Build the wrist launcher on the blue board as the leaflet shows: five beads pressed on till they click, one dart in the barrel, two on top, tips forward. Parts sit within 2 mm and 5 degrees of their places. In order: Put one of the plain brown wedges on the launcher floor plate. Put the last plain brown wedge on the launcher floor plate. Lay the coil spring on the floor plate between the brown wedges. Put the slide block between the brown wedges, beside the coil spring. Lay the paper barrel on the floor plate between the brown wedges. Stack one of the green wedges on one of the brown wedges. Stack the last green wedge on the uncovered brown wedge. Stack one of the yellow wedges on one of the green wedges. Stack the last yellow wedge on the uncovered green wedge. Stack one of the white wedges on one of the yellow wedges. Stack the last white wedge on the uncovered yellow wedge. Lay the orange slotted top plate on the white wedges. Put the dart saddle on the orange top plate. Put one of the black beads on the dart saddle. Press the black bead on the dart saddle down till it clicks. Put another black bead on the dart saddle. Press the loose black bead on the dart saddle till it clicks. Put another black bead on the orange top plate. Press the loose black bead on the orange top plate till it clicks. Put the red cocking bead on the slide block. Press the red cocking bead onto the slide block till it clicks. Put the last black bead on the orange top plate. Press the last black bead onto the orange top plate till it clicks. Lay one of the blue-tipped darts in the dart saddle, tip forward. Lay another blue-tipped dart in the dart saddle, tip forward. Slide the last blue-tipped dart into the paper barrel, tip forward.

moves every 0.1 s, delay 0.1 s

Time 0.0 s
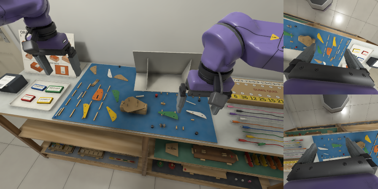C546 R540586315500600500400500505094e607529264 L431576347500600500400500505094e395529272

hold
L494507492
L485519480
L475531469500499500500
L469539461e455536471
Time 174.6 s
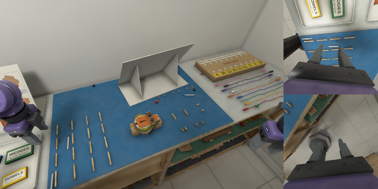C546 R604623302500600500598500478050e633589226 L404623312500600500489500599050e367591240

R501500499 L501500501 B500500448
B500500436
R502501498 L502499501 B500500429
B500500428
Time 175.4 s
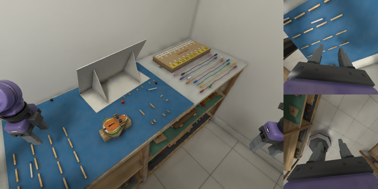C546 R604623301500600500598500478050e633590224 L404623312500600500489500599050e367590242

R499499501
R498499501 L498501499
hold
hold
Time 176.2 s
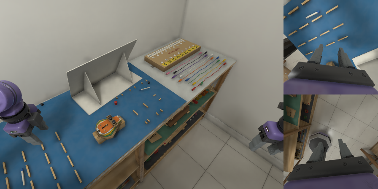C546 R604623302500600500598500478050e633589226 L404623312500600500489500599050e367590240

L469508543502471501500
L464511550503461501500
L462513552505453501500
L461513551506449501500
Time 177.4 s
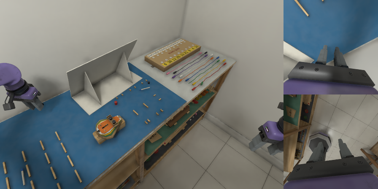C546 R604623302500600500598500478050e633589226 L370634357493599510401494490025e377558272

L464517550507462497500
L470519544506473498500
L481515529504484499500
hold
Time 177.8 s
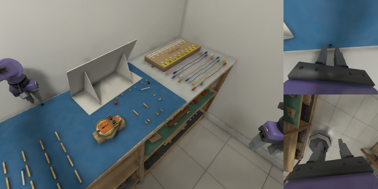C546 R604623302500600500598500478050e633589226 L357640374491599514415500448025e388565289

L497502505
hold
hold
L500501500
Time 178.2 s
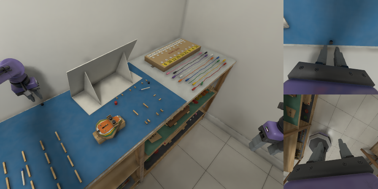C546 R604623302500600500598500478050e633589226 L357641375491599514416500446025e389566291

hold
hold
hold
L501508498500500500496
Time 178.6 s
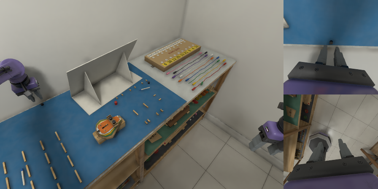C546 R604623302500600500598500478050e633589226 L357641375491599515416500446025e389566290

L501517498
L501524498
L500525499
L500522501
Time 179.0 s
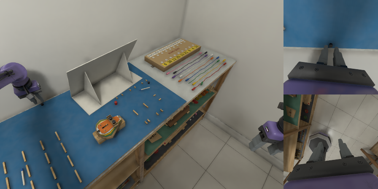C546 R604623302500600500598500478050e633589226 L357647374491599514416500446021e389569291

L499519501
L499512502
hold
hold
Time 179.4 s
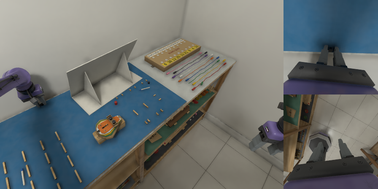C546 R604623302500600500598500478050e633589226 L357652375491599514416500446021e390572293

hold
L500500499
hold
hold
L500500500
L500500500501500500479
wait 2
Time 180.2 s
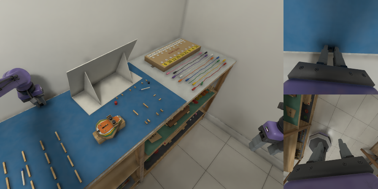C546 R604623302500600500598500478050e633589226 L357653375491598515416500446013e390572292

hold
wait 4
L500499501
hold
hold
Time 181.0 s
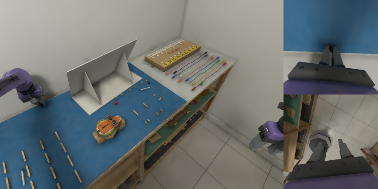C546 R604623302500600500598500478050e633589226 L357652375491598515416501446013e390572292

hold
L512492494499504500500e491487489
L526484487498508501500e483475479
L543478479497517501500
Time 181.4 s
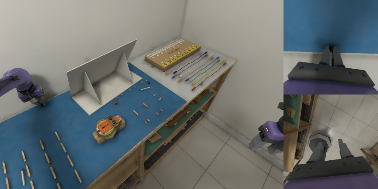C546 R604623302500600500598500478050e633589226 L360651373491598515414500449013e388568289

L554479474496524500500
L560482472495532500500
L562485471495537499500
L562487472495542499500e487490478
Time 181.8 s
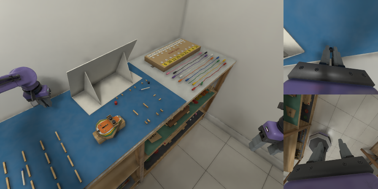C546 R604623302500600500598500478050e633589226 L378644366494599513402497479013e382559280

L562487471495545499500e488495480
L563486471495548499500e491498485
L563486471496549499500
L563486471497550498500
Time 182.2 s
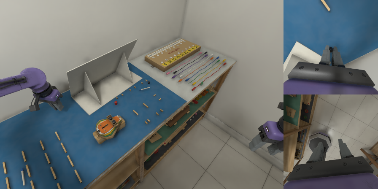C546 R604623302500600500598500478050e633589226 L399639356501600510405498531013e378558274

L563486471498550497500
L563486471499550496500
L563486471500549496500e500500500
L562486471501546496500e502499503
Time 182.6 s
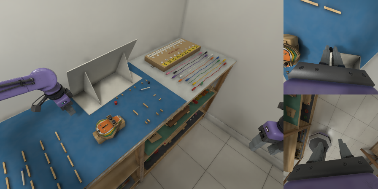C546 R604623302500600500598500478050e633589226 L420635347509599506437501577013e378556273

L562486471501543496500e504498506
L562486471502539496500
L561487472502535496500
L555491475502527496500
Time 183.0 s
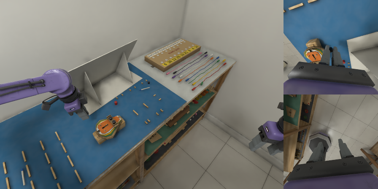C546 R604623302500600500598500478050e633589226 L440630338515599503479500598013e379555275

L545495480501519497500
L529499487500510498500
hold
L504500498
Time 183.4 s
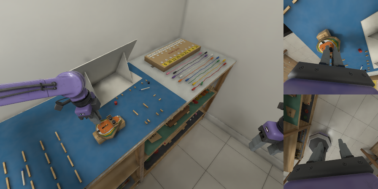C546 R603623302500600500598500478050e633589226 L452629333517599501495500600013e383553278

hold
hold
hold
hold
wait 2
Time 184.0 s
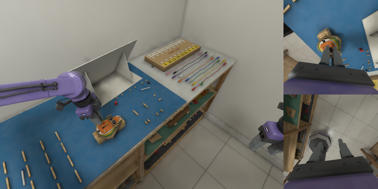C546 R604623302500600500598500478050e633589226 L452629333517598501495500600013e383553278

L499507500
L499513499500501500500
L499517499
L499516499e499508503
L499510500e499507502
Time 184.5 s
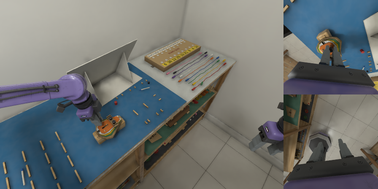C546 R604623302500600500598500478050e633589226 L452633333517598500496500600013e383554279

L500505500
hold
hold
hold
L500500500500500500510
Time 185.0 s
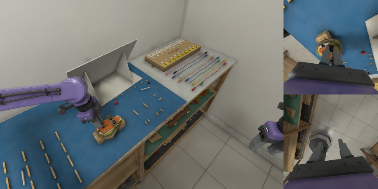C546 R604623302500600500598500478050e633589226 L452635333517598501496500600013e383555280

L500500500500500500507
hold
hold
L500495500
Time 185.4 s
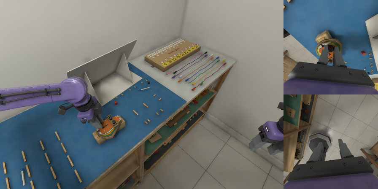C546 R604623302500600500598500478050e633589226 L452635333517598501496500600020e383555280

L500486500
L500482500
hold
L501496499500500505500
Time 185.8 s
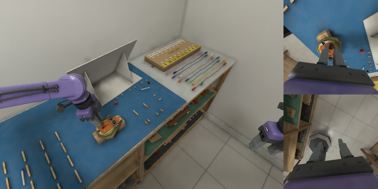C546 R604623302500600500598500478050e633589226 L452631333517598501496500600020e382554278

L501503500500500515500
L501505500500500518500
L501503501500500514500
L501501501500500507480
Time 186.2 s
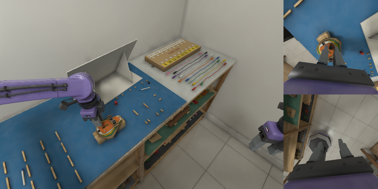C546 R603623302500600500598500478050e633589226 L452632332502600500496500600020e389548283

hold
hold
hold
L500502500
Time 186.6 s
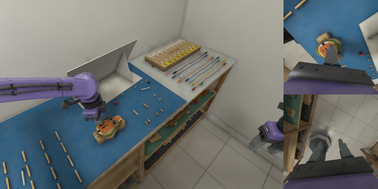C546 R604623302500600500598500478050e633589226 L453632333500600500496500600000e391547285

L501506499
L500511499
L500514499
L499512500
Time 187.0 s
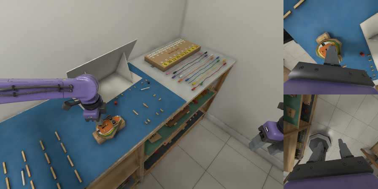C546 R604623302500600500598500478050e633589226 L453634333500600501496499600000e391548285

hold
hold
hold
hold
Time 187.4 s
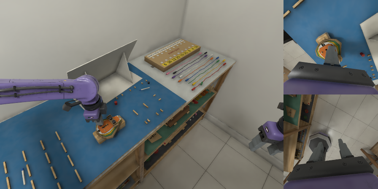C546 R603623302500600500598500478050e633589227 L452634333500600501496499600000e391548286

hold
L500500500e497503499
L500489500
L500475500
L500462503500499499527
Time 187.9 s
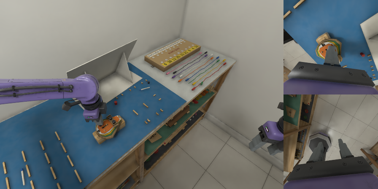C546 R604623301500600500598500478050e633589225 L453631332500600500496500600000e390547284

L504464516500495499500
L508475535500490500500e521490514
L513490554499482500500e535495528
L516502566499476500500e544501535
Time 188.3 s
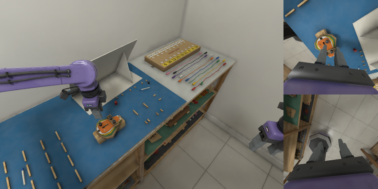C546 R604623302500600500598500478050e633589226 L454622342500600500487500599027e395544287

L517509570500470500500e550506537
L516514569501467500500e553513537
L515522566501467500500e553522535
L514532561501469500500e552532533
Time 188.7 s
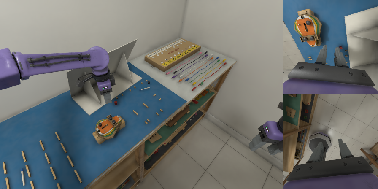C546 R604623302500600500598500478050e633589226 L459625365500600499453501588027e412547300

L512542550501475500500
L509545538502482500500
L505534522502490500500
L502519511
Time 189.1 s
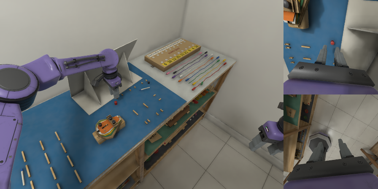C546 R604623302500600500598500478050e633589226 L463639378500600499433501575027e426559307

hold
hold
hold
hold
hold
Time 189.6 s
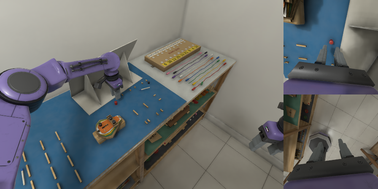C546 R604623302500600500598500478050e633589226 L463640380500600500433500574027e427560308

L497508498500500500496
L495517496
L494525495
L495527496
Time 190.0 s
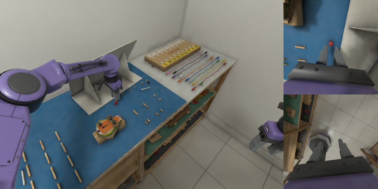C546 R604623302500600500598500478050e633589226 L462644379500600500433500574023e426561308

L497524498
L498520499
L500513500
hold
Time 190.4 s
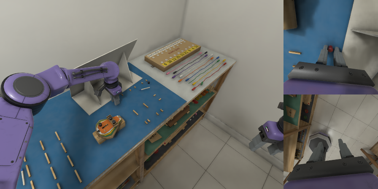C546 R604623302500600500598500478050e633589226 L461652378500600500433500574023e426565309

hold
hold
L500500499500500500477
hold
hold
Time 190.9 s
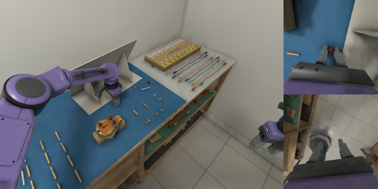C546 R604623302500600500598500478050e633589226 L461652378500600500433500574015e426565309

hold
hold
hold
L500484494500502500500e491489496
L500468487500505500500e483477492
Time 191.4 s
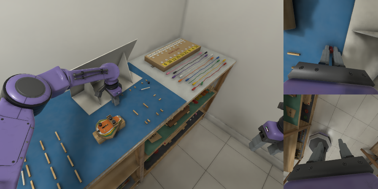C546 R604623302500600500598500478050e633589226 L461652378500600500433500574014e426564309

L499451478500512500500e475464486
L498445469500518500500e471461482
L498446461500524500500e467461477
L498451453499527500500e465466474
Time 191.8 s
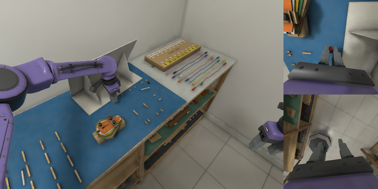C546 R604623302500600500598500478050e633589226 L461635369500600501446499584014e416552303

L498463445499529501500e463473472
L497475439498529501500
L497487434499528500500
L497496434498525500500
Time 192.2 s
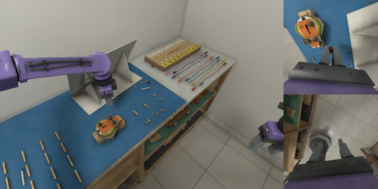C546 R604623302500600500598500478050e633589226 L460624348500600501480499598014e404544293

L498507443499520500500e472499480
L499514456499514500500e481504488
L499513474499508500500e489505495
Le496503498
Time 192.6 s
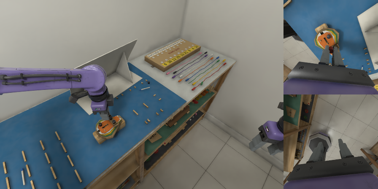C546 R604623302500600500598500478050e633589226 L460628334500600501496499600014e396544287

hold
L500501499
hold
hold
hold
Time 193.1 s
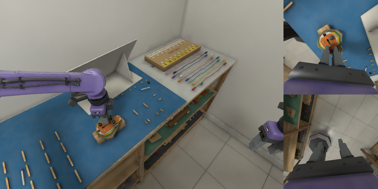C546 R604623302500600500598500478050e633589226 L460628333500600500496500600014e396544287

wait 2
L500507499
L499515499500500501500
L499519499
L499517500
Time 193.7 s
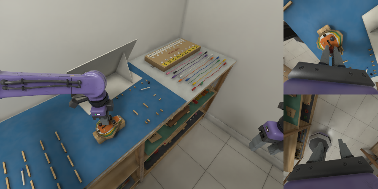C546 R604623302500600500598500478050e633589226 L460632333500600500496500600014e397545288

L500511500
hold
hold
hold
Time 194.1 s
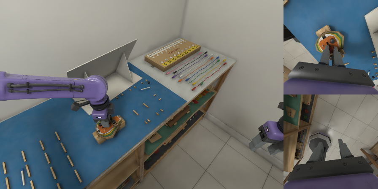C546 R604623302500600500598500478050e633589226 L460635333499600500496500600014e397546289

L500500500500500500510
L500500500500500500507
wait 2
L500498500
L500490500
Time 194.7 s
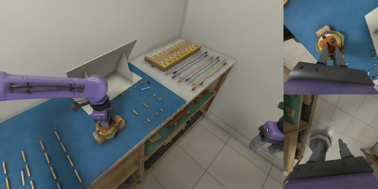C546 R604623302500600500598500478050e633589226 L460635333499600500496500600021e397546289

L500483500
L500483500
hold
hold
